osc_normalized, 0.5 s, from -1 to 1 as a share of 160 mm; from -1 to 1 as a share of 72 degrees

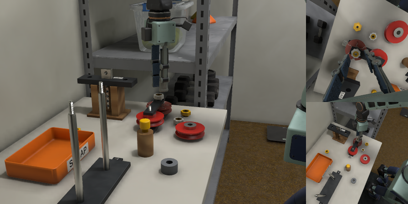R 493 -11 114, 0 1 -100, -78 62 1, 44. Base. Camera 22 854 405, 47 -82 -34, -87 -49 -1

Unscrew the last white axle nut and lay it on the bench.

[0.029, -0.010, -0.032, -0.002, 0.003, -0.185, 0.36, 0.000, 0.000, 0.000]
